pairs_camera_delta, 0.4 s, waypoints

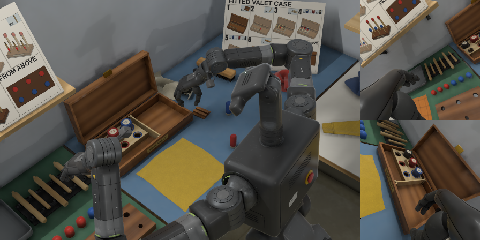R 34 -66 2055, 4 71 70, -100 -2 8, 36, tips 15 21 124, 24 72 125, 7 73 125, -10 40 66, -21 39 59. L -250 170 1487, 5 72 69, 81 37 -45, 96, tips 15 12 123, 21 -106 124, 4 -106 125, -13 -107 122, -28 -104 102. Base. Camera 1496, -5 -72 -69

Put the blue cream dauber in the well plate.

R: position x=+147 y=-31 z=+45 rotation rx=-0.9 ry=-4.0 rz=-4.2 grip=-1 thumb thumb_x=+0 thumb_y=+0 thumb_z=+0 index index_x=+0 index_y=+0 index_z=+0 middle middle_x=+0 middle_y=+0 middle_z=+0 ring ring_x=+0 ring_y=+0 ring_z=-1 little little_x=+0 little_y=+0 little_z=+0 | L: position x=+1 y=+0 z=+0 rotation rx=+0.0 ry=-0.1 rz=+0.0 | base forward=+0 left=+0 turn_left=+0.0
